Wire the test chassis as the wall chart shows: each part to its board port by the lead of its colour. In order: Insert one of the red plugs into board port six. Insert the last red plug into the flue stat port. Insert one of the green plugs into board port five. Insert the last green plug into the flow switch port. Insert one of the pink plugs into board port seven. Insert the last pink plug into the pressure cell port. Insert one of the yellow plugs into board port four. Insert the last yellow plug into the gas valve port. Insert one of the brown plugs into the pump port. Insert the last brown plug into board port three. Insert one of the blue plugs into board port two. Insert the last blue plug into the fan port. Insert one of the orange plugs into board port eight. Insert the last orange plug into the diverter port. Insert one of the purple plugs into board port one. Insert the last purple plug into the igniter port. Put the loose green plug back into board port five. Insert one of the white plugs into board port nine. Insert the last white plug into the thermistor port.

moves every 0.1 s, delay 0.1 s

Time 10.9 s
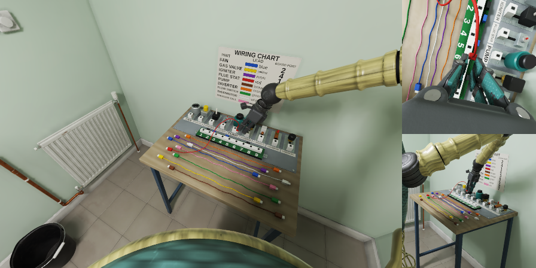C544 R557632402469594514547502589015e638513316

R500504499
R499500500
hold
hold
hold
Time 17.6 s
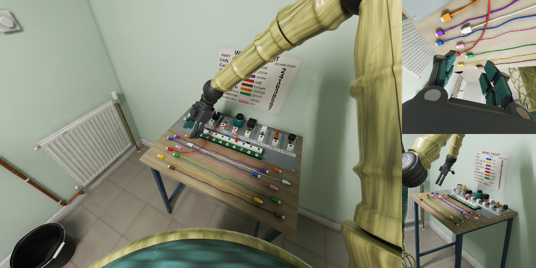C544 R486627392453588493532510406062e571492334

R464512499496529512500
R465512499496528512500
R467514499497527512500
R470517499497525512500
R477522499498519511500
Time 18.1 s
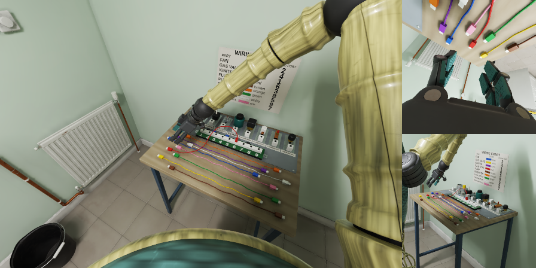C544 R467634392437576515480503402062e575504342

R485527499500512510500
R492526500502507509500
R498521500502503507500
R500513500502501504500
R500505500502500502500
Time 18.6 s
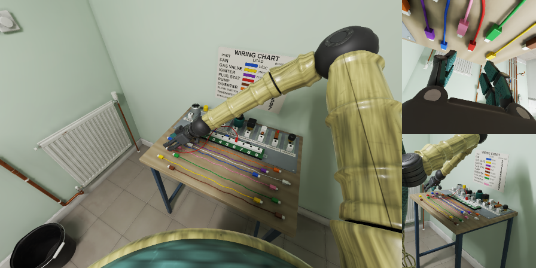C544 R462646391430568524467499406062e586526350

hold
hold
R498503500501500504490
R495505501503500507474
R495507502504500510500
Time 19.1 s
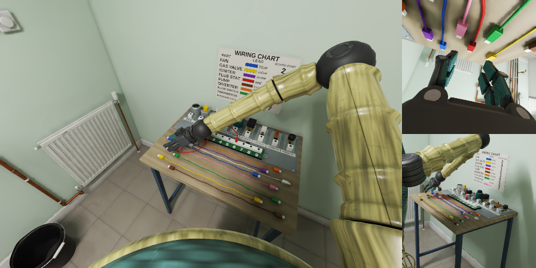C544 R462648392427563526467500406037e595539352

R494508503505501512491
R494509502504501511500
R495509502503501509495e525559495
R496509502503500506500e515543496
R498510501502500504500
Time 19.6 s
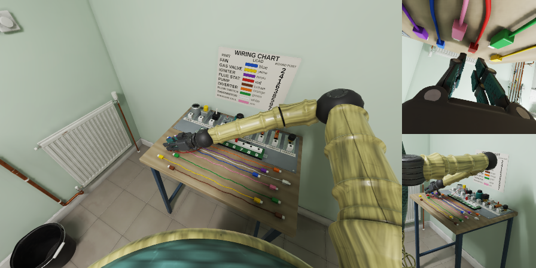C544 R459652393418549530466500406023e607565352

R498509500
R499510499
R499504500
hold
hold
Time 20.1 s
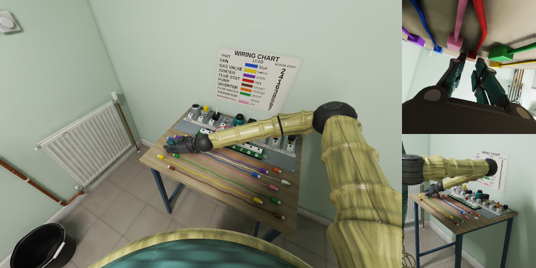C544 R458657393417547530466500406023e610576351

R500500500500500500484
hold
hold
hold
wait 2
R500491500
